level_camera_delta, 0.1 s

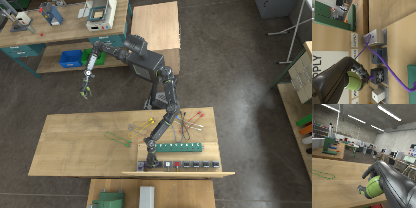R -827 1268 744, 17 79 -59, -46 -47 -75, 13, tips 15 27 124, 15 66 126, 6 44 74, -10 40 66, -21 40 59. L -201 1391 162, 50 82 -28, 65 -14 75, 0, tips 17 -39 124, 23 -49 124, 7 -52 125, -10 -42 56, -22 -41 51. Base. Camera 1492, -13 89 44, 99 15 0

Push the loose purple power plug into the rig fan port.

R500500500500500500499t500499500i500500500m500500499r500500500l500500500 L500499500500500500525t498516500i502481501m500483500r500502508l501502507 B500500500
